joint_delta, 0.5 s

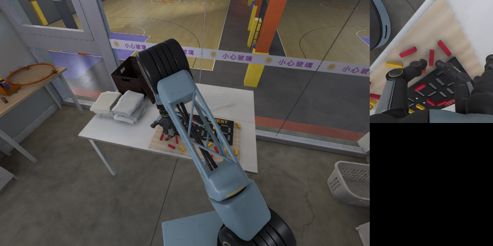R joints -24 51 -16 97 22 34 -26, 740 158 63, 0 0 -100, 93 37 0, 19, tips 0 -23 176, 30 124 157, 0 20 179, -30 123 159. Torso joints 424. Camera 19 188 929, 67 -13 -73, -19 -98 0

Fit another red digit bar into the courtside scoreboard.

R504509504498501493498501t500501500i500500500m500500500r500502498
